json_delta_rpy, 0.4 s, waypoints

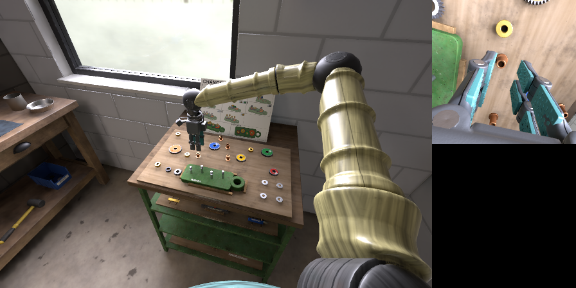R 777 -308 91, 0 0 -100, 70 -71 0, 32. Base. Head -29 40. Camera 125 -43 675, 67 -38 -64, -49 -87 0

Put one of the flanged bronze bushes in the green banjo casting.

{"arm": {"position": {"x": -3.5, "y": 1.5, "z": -24.6}, "rotation": {"roll": 0.1, "pitch": -0.1, "yaw": 0.0}}, "head": {"pan": 0.1, "tilt": 0.0}}
